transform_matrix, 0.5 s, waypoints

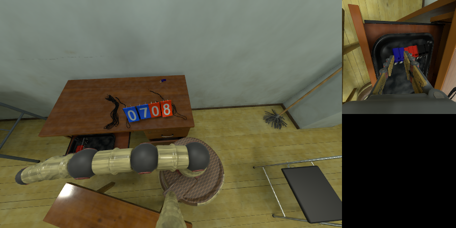R 594 617 41, 37 -26 -89, 74 -50 46, 31. Base. Camera 30 159 937, 39 -32 -86, -63 -78 1
matrix: 0.566 0.736 0.372 0.594 0.824 -0.501 -0.263 0.617 -0.008 0.455 -0.890 0.041; gripper: 0.031
base: 0.000 0.000 0.000

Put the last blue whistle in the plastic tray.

matrix: 0.809 0.511 0.291 0.588 0.576 -0.789 -0.213 0.579 0.121 0.340 -0.933 0.105
base: 0.000 0.000 -0.001
